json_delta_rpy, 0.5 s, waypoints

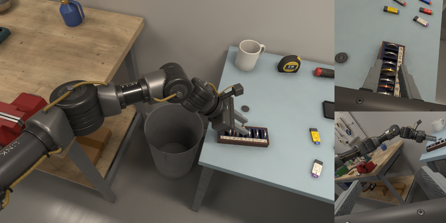R 440 -91 232, 14 99 -7, 93 -15 -34, 110. L 783 350 64, 64 -42 -64, -55 -84 0, 31. Camera 412 110 708, 24 51 -83, 89 -45 -2

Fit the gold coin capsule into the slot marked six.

{"right": {"position": {"x": -0.2, "y": -0.3, "z": 0.1}}, "left": {"position": {"x": -0.5, "y": -0.2, "z": -4.0}, "grip": 0.25}}
